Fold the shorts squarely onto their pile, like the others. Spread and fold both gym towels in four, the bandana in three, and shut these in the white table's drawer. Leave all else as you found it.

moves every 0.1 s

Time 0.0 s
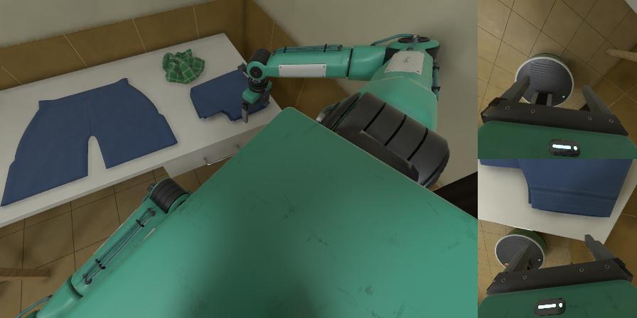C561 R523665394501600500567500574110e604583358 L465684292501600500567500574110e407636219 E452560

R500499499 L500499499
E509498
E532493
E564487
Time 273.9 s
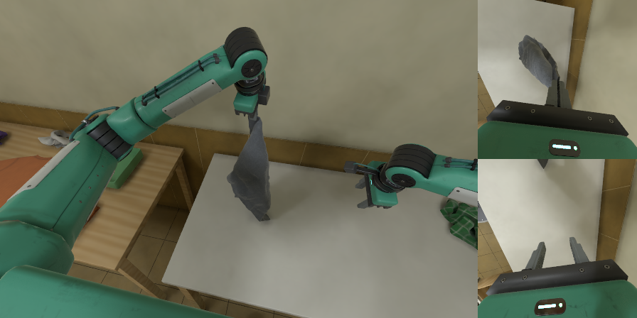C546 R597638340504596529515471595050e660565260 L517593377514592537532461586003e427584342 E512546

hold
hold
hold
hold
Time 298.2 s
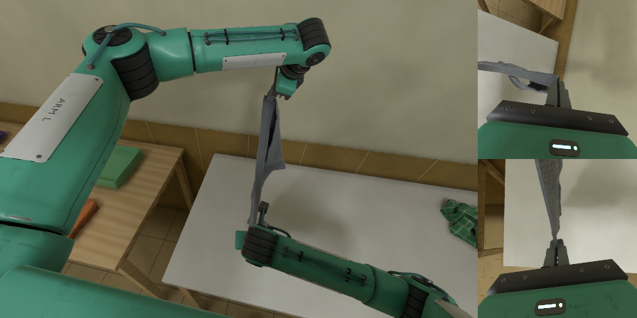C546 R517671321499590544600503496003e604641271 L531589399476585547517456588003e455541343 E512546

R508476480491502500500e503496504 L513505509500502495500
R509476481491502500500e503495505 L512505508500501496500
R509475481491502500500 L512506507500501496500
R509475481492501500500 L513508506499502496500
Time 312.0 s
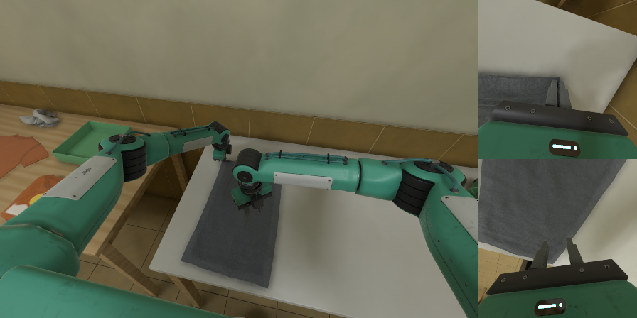C546 R521660339512599493590493544036e601589312 L488687423505597525518475595003e435596339 E512546

R537500519501490502500
R537500519501490502500
R537501519501489502500
R537502519501489502500e521493491
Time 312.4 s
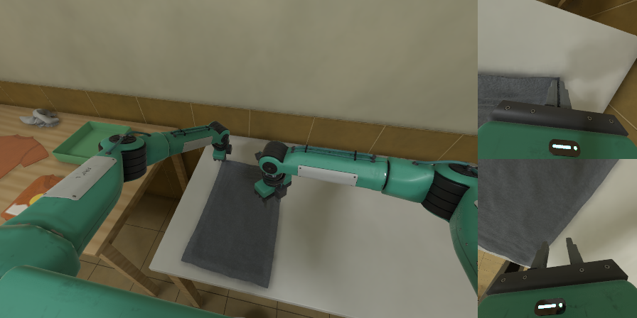C546 R537660347509600496582495558036e613587307 L488687423505597525518475595003e435596339 E512546

R537502519501490502500
R537503519500490502500
R536504519500489502500 L500499498
R536505519501490501500
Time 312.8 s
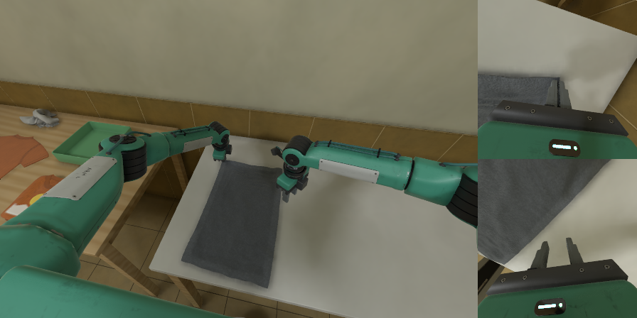C546 R553662356506600497571498570036e621585303 L488687423505597525518475595003e435596339 E512546

R536505519501490501500 L500499498499500500500
R536506520501489502500
R536507520501489502500e508501494
R536509520501490502500e506502495
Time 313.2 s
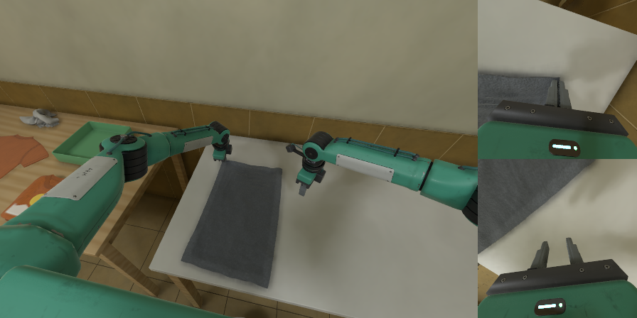C546 R569666366504600499559499581036e627585299 L488687423505597524518475595003e435596339 E512546

R536510521501490502500e503503497 L499498499
R536511521501489502500e500504499
R533510518501490502500
R520506511501494501500
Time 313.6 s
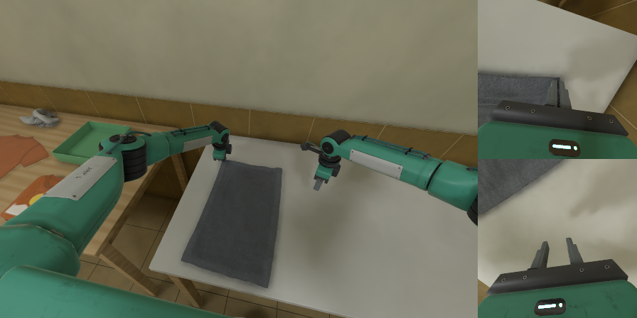C546 R585670375500600500546500589036e628586297 L488687423505597524518475595003e435596339 E512546

R506501503
hold
hold
R499499499500500500500
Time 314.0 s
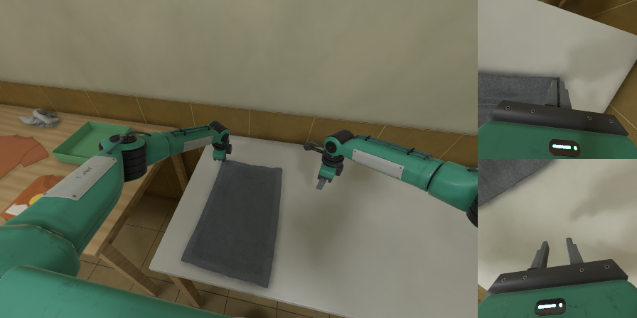C546 R586671376500600500544500590036e628586297 L488687423505597524518475595003e435596339 E512546

hold
L502499498 B501500501
L507499496 B502502503
R500499499 L512499494500501500500 B504504506
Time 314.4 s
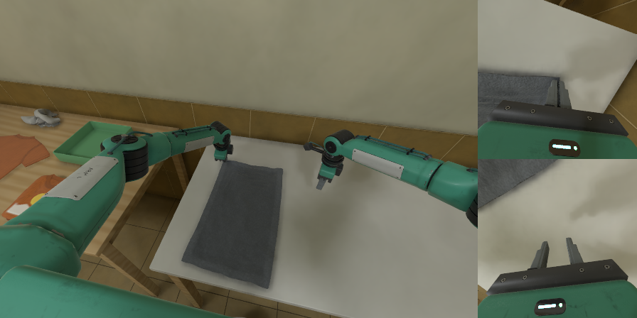C546 R586671376500600500544500590036e628586297 L490687422505597524518475595003e436596339 E512546

L516499493500502500500 B505505509
L519499491500503500500 B507506512
L525499489500503500500 B509508514
L528499488500503500500 B510509515
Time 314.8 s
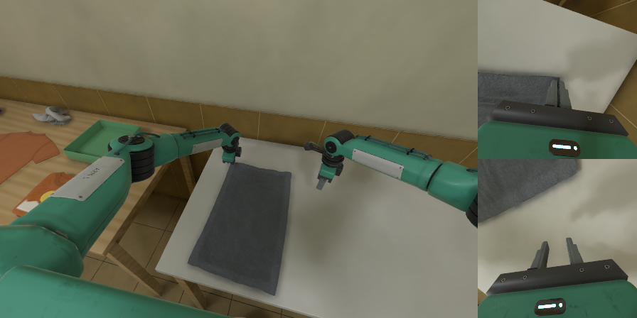C546 R586671376500600500544500590036e629586296 L500687418506597524522475594003e440597339 E512546

L530499487500503500500e521500501 B510510516
L531498485500503500500e521499500 B511510518
L531498485500504500500e521501498 B511510518
L530499485500504500500e522503498 B511510517
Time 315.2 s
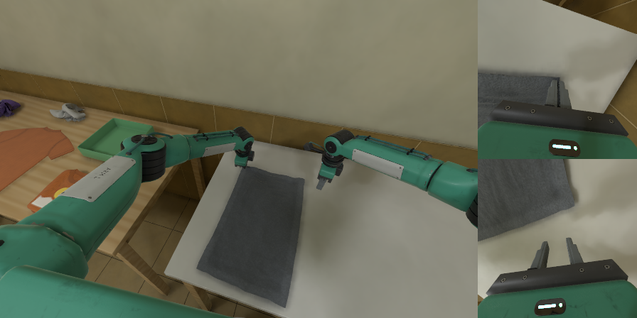C546 R586671376500600500544500590036e629586296 L514687412507597524528475593003e448597339 E512546

L528499485500503500500e521503498 B510510516
L525498486500503500500 B509509515
L522498487500503500500 B508507513
L518498489 B507506511
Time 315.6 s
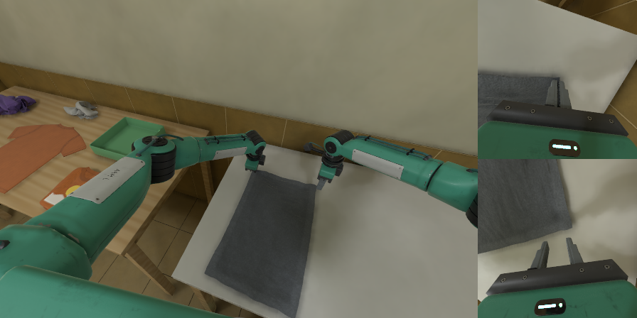C546 R586671376500600500544500590036e629586296 L525687407508597523531475592003e454597338 E512546

L514499491500501500500 B505505509
L508499494500501500500 B503503505
L503499497
L501498498
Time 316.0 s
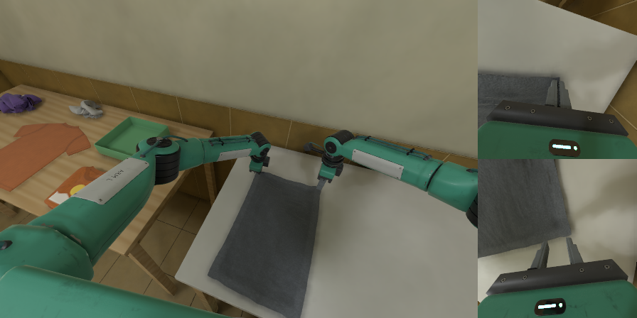C546 R586671376500600500544500590036e628586297 L528687405508597523532475591003e456598338 E512546

hold
hold
hold
R500504504499500500500
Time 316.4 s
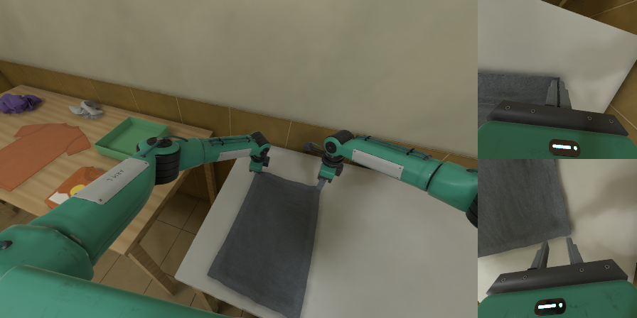C546 R586672376500600500544500590036e628586297 L528687406508597523532475591003e455598338 E512546

R501510509498499501500
R501513510
R501513508499499501500
R501512507498499500500
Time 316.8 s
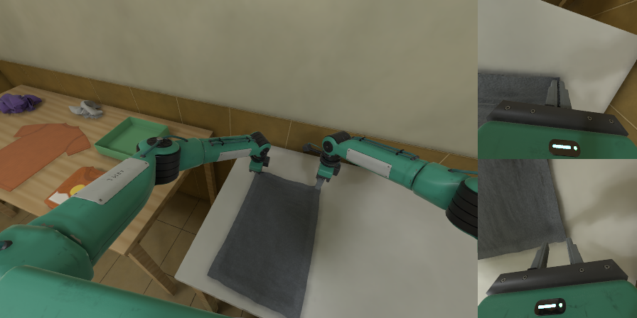C546 R587678381498600497543503590036e622590300 L528687405508597523532475591003e455598338 E512546

R501512505498499500500
R500513503499498501500
R500514502499498501500
R500514501
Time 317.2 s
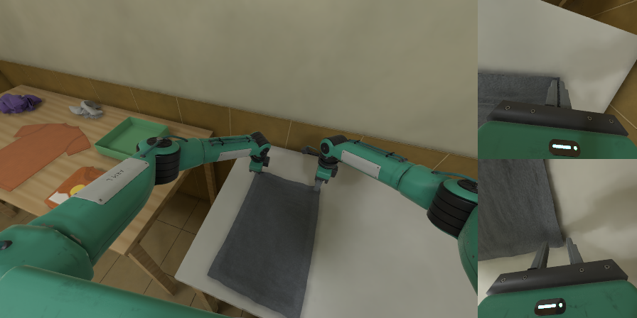C546 R587684382497600494541506591036e617594302 L528687406508597523532475591003e455598338 E512546

R499514499
R500514499
R500513499500500500500
R499508499
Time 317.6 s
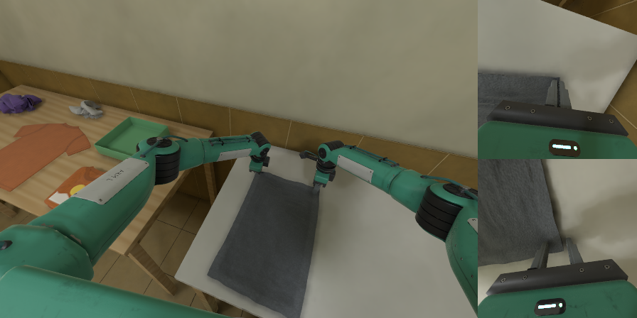C546 R588690383497600494541507591036e613598303 L528687406508597523532475591003e455598338 E512546

hold
hold
hold
R498501497498500501497
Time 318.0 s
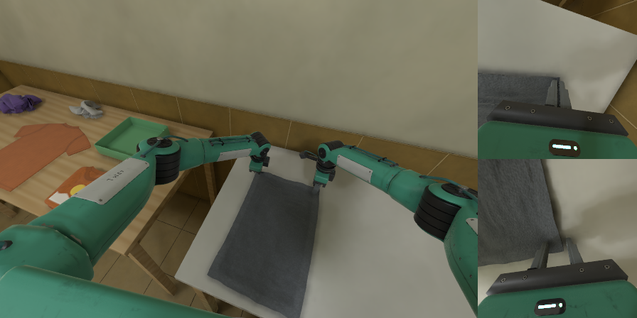C546 R588690383497600493541507591036e612598303 L528687406508597523532475591003e456598339 E512546

R498501496496500502496
R497501495495500502500
R497501494494500502497
R497501494494500503500
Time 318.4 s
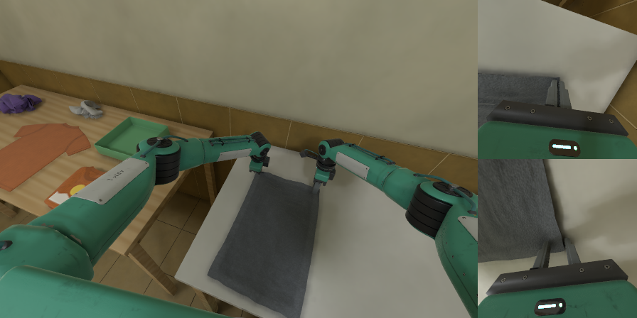C546 R587690382494599486540515590030e609599304 L528687406508597523532475591003e456598338 E512546

R497501494494500503497
R497502493494500503500
R497502494494500503497
R497502493493500503500
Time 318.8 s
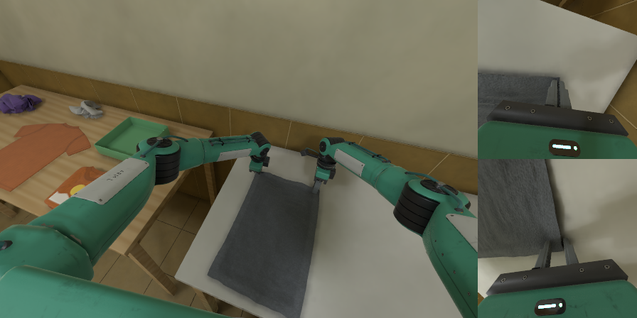C546 R587689382491597479540523589025e604600307 L528687406508597523532475591003e455598339 E512546

R497502494493500503497
R497503493494500503500
R497503493494500503497
hold
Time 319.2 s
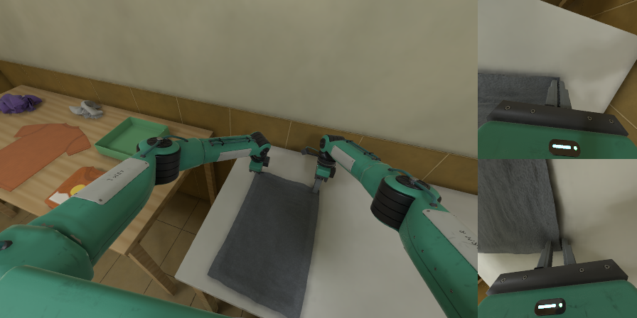C546 R587689381487595471539531587019e593600310 L528687406508597523532475591003e456598339 E512546

R496504493498500501497
hold
R497503493499500501497
hold
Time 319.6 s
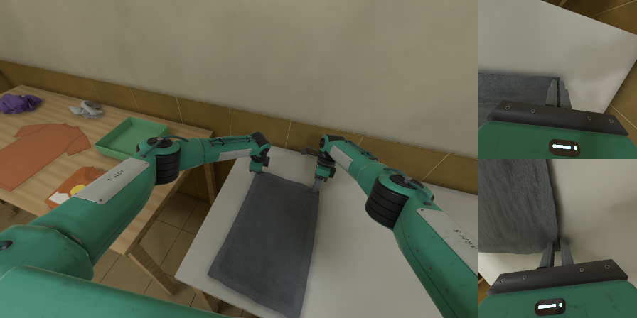C546 R587689381487595471539532586013e590600311 L528687406508597523532475591003e456598339 E512546

R497503494500500500497
hold
R497502494499500501497
R498502494499500501500
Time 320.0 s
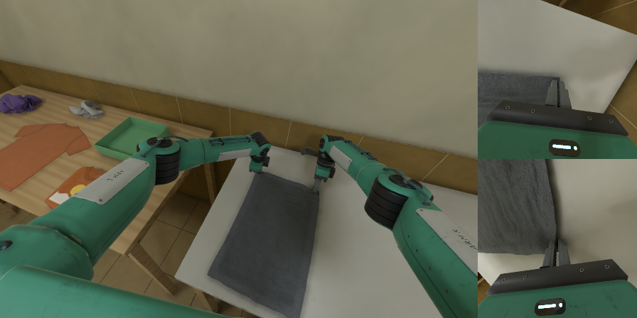C546 R587689381487595470539532586006e590601311 L528687406508597523532475591003e456598339 E512546

hold
hold
R498502494500500500497
hold
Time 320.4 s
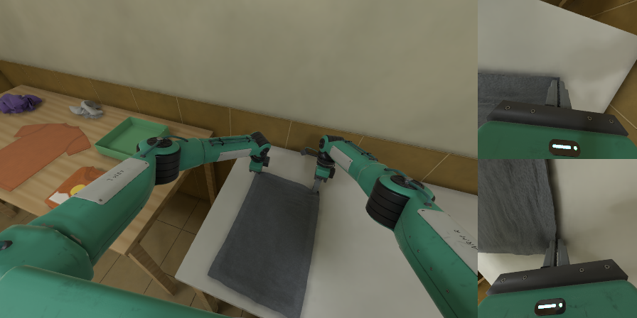C546 R586689381487595470539533586004e591601311 L528687406508597523532475591003e456598339 E512546

R499502496
hold
hold
R499502496501500500504
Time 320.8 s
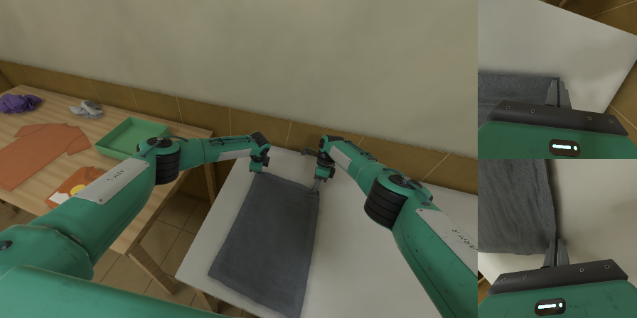C546 R586689381487594470539533586004e590601311 L528687406508597523532475591003e456598339 E512546

hold
hold
hold
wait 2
R499500495 L499497498
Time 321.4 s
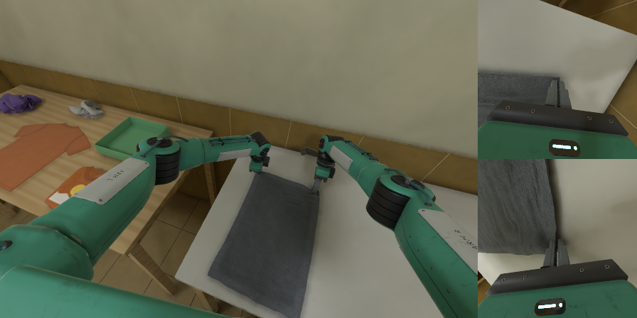C546 R586689381487595470539533586004e591601311 L528687406508597523532475591003e456598339 E512546

R499498495501500500500 L499496498499500500500
R499495494503500499500 L499494497
R499491492504500498500e532493492 L499491496498501501500
R499486491505500498504 L498488494497501502500
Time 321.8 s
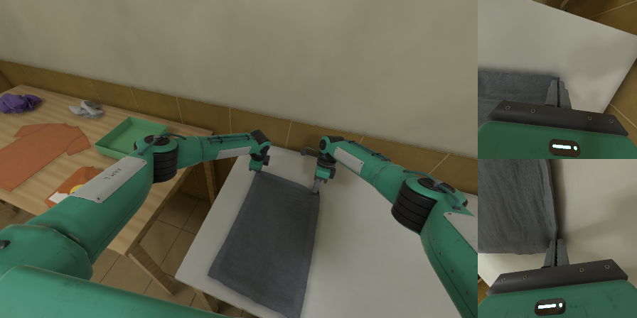C546 R586687378489596474539528588003e603599307 L528684404508598521533478592003e454597339 E512546

R498482491505499498500 L497486493496501502500
R496478490506499498500 L495484491496501501500
R495476488508499497500 L495481488496501501500
R494474486509499496500 L494479486495501502500
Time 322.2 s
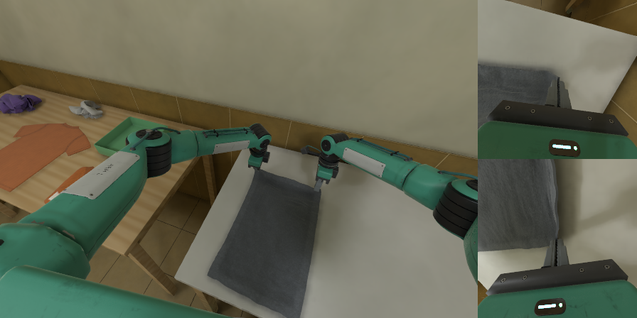C546 R584678374494599485538516591003e619593301 L526677400506599515535484592003e451593340 E512546

R494475483509499496500e527483488 L493478485495502502500
R493475482509499497500 L493477482
R492475480508500497500 L491476480500501500500e479487504
R491476478508500496500 L490477478501502499500e475486503
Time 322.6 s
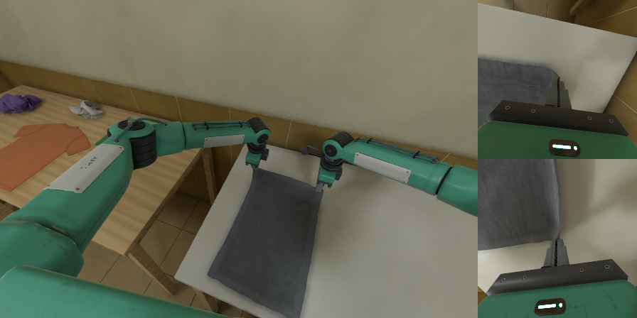C546 R581667366499600498538502592003e631585295 L523667393505599513537486592003e442588342 E512546

R491477477509499496500 L489478476501502499500
R490478476509499497500 L489478474501501500500
R490480476508500497500 L490480473501501500500
R490483475507500497500 L489482473501502499500
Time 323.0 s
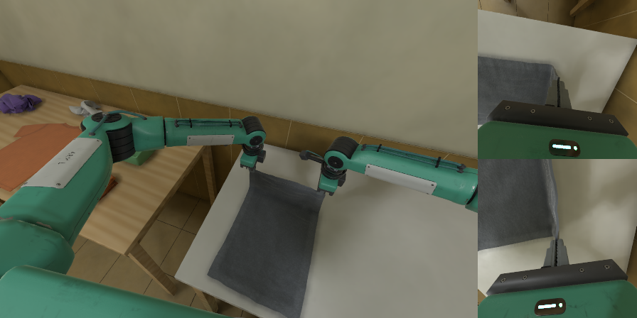C546 R577658356504599512537487592003e640580288 L518658382506599515539484591003e430582343 E512546

R489486473505500497500e508492493 L489485473501502499500e480492498
R489487472503500498500 L488487472501502500500e482492498
R489487471502500499500 L488487471501502500500e482494497
R488488470502501499500 L488488471501501499500e481495496
